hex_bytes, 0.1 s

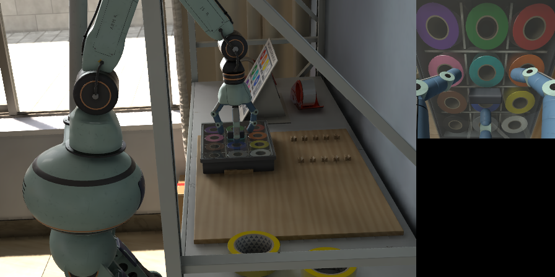R 46 661 1609, 0 100 -1, 87 -1 -49, 79, tips 0 -47 146, 42 24 146, -41 24 146. Base. Camera 736, -2 39 92, 100 5 0

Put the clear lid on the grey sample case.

7FF8007F480080080063B80080E7FE800800800800800800800800800
